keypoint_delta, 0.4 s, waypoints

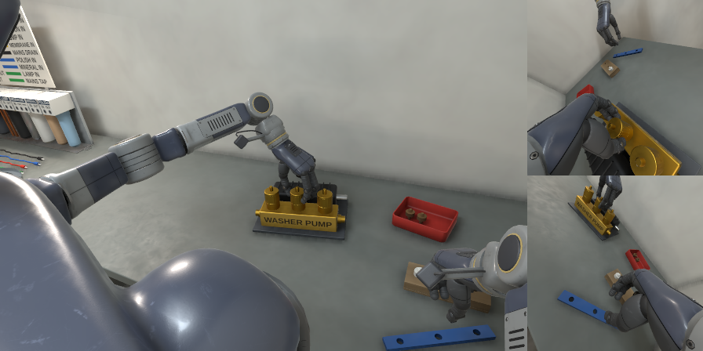R 249 499 374, 0 100 0, 0 0 100, 28, tips 15 26 125, 24 68 126, 7 69 126, -10 41 66, -22 39 59. L 33 491 716, 0 100 -1, -80 0 60, 32, tips 14 -23 124, 23 -69 125, 6 -69 125, -10 -42 56, -22 -42 51. Base. Camera 594, -6 51 86, 99 11 0

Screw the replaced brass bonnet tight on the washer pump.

R499499500t500500500i500500500m500500500r500500500l500500500 L500499498481499484517500520t501504500i500494500m500494500r500500501l500501501 B500500500
